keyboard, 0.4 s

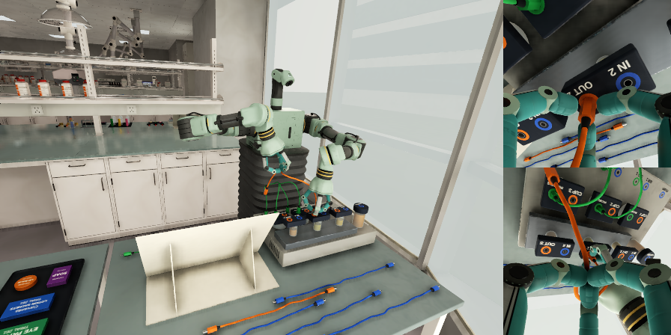R 129 327 901, 41 91 8, 89 -42 18, 0, tips 0 -8 133, 7 4 133, -5 5 132. L 268 481 862, -12 99 -4, 95 13 29, 21, tips 0 19 132, 16 -9 132, -16 -10 132. Base. Camera 658, 1 33 94, 100 -4 0

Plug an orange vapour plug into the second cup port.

R> z12 L> r5 z2 middle 1 0 0
